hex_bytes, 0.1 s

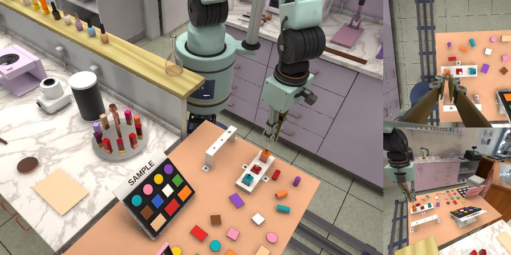R 274 705 639, 0 100 0, -74 0 -67, 10. Base. Camera 854, 1 72 69, 100 -1 0

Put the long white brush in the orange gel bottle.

7FE7FE89C800800800F26800800800
